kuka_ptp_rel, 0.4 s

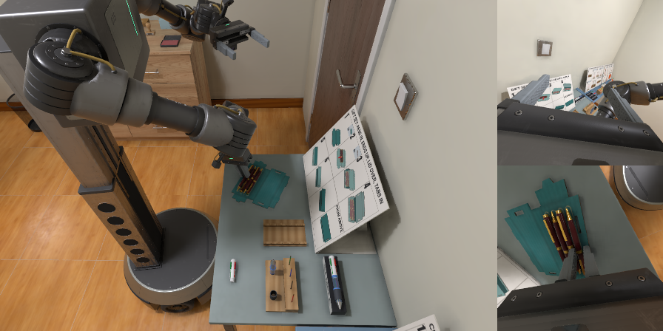R joints 55 -5 -114 76 -69 -47 118, 399 -26 21, 29 -14 -95, -80 51 -32, 14. L joints 32 38 -40 143 -29 -34 -108, 440 41 493, 54 -84 -7, -84 -54 6, 110. Torso joints 937. Camera 374 -772 923, 4 66 -75, 99 -10 -3

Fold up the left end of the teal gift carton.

R: PTP_REL {A1 2.54, A2 1.17, A3 2.22, A4 6.90, A5 -5.66, A6 0.56, A7 6.20}
R: GRIP(26.1)
L: PTP_REL {A1 -0.25, A2 -0.08, A3 0.04, A4 -0.12, A5 0.10, A6 0.09, A7 -0.34}
SET_torso({t1 1.1})
